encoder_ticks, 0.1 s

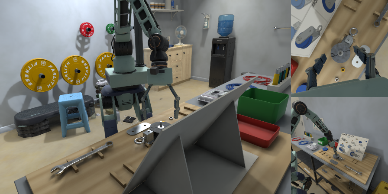R joints 7 29 16 115 -43 25 -116, 557 17 98, 32 -12 -94, -34 -94 0, 106. Torso joints 343. Base. Camera 1168 -242 424, -89 29 -35, 32 95 -4
2128,2379,2234,3352,1561,2331,724,106,343,0,0,2048

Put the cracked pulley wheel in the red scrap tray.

2122,2382,2228,3353,1555,2326,732,106,343,0,0,2048
